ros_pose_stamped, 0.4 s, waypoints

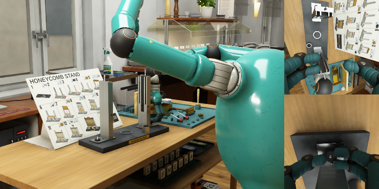R 456 150 39, -1 6 -100, -99 -13 0, 12, tips 0 -17 130, 12 12 131, -12 11 131. L 428 321 365, 31 -1 -95, 94 12 31, 38, tips 0 28 129, 12 -27 131, -12 -27 131. Base. Camera -744 1210 480, 75 -63 -19, -64 -77 0
right_pose: {position: {x: 0.4564, y: 0.1496, z: 0.0386}, orientation: {x: -0.752, y: 0.658, z: 0.025, w: 0.021}}
right_gripper: {position: 0.0116}
right_thumb: {thumb_x: 0.0000, thumb_y: -0.0172, thumb_z: 0.1296}
right_index: {index_x: 0.0115, index_y: 0.0116, index_z: 0.1306}
right_middle: {middle_x: -0.0115, middle_y: 0.0115, middle_z: 0.1306}
left_pose: {position: {x: 0.4279, y: 0.3211, z: 0.3647}, orientation: {x: 0.657, y: 0.737, z: 0.100, w: 0.123}}
left_gripper: {position: 0.0383}
left_thumb: {thumb_x: 0.0000, thumb_y: 0.0285, thumb_z: 0.1294}
left_index: {index_x: 0.0115, index_y: -0.0270, index_z: 0.1306}
left_middle: {middle_x: -0.0115, middle_y: -0.0268, middle_z: 0.1307}
base: {forward: 0.0000, left: 0.0000, turn_left: 0.000}

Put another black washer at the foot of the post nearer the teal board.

right_pose: {position: {x: 0.4564, y: 0.1497, z: 0.0307}, orientation: {x: -0.752, y: 0.658, z: 0.025, w: 0.022}}
right_gripper: {position: 0.0000}
right_thumb: {thumb_x: 0.0000, thumb_y: -0.0138, thumb_z: 0.1276}
right_index: {index_x: 0.0115, index_y: 0.0093, index_z: 0.1296}
right_middle: {middle_x: -0.0115, middle_y: 0.0093, middle_z: 0.1296}
left_pose: {position: {x: 0.4278, y: 0.3213, z: 0.3647}, orientation: {x: 0.657, y: 0.737, z: 0.100, w: 0.123}}
left_gripper: {position: 0.0382}
left_thumb: {thumb_x: 0.0000, thumb_y: 0.0284, thumb_z: 0.1294}
left_index: {index_x: 0.0115, index_y: -0.0271, index_z: 0.1305}
left_middle: {middle_x: -0.0115, middle_y: -0.0269, middle_z: 0.1306}
base: {forward: 0.0000, left: -0.0001, turn_left: 0.000}
